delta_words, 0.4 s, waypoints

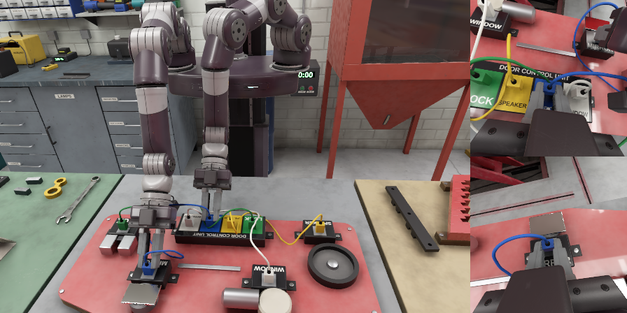R -216 544 448, -7 70 -71, -99 1 11, 19. L -89 543 588, -8 70 -71, -99 -1 11, 19. Base. Camera 618, -2 52 85, 100 5 0

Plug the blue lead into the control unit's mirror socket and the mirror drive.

R up 2 away 3 tipaway 0 open 13 L left 1 up 2 away 2 tipaway 0 open 13 B500500500
